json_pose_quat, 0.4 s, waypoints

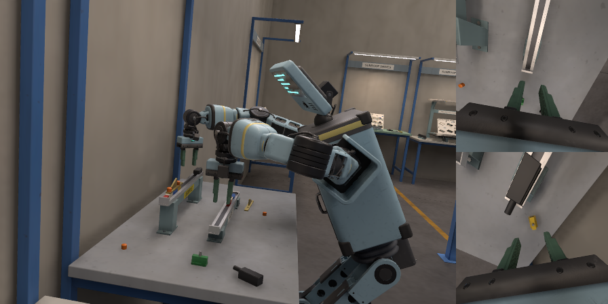R 668 -195 140, -1 -1 -100, 72 70 -1, 48. L 422 358 153, 0 0 -100, -100 1 0, 30. Base. Camera 253 1568 501, 13 -98 -16, -98 -15 10
{"right": {"position": [0.668, -0.195, 0.140], "rotation": [0.001, -0.390, -0.921, 0.004], "gripper": 0.048}, "left": {"position": [0.422, 0.358, 0.153], "rotation": [0.002, -0.705, 0.709, 0.000], "gripper": 0.030}, "base": [0.000, 0.000, 0.000]}

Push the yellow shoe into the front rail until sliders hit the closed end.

{"right": {"position": [0.671, -0.194, 0.027], "rotation": [-0.001, -0.394, -0.919, 0.004]}, "left": {"position": [0.421, 0.358, 0.153]}}
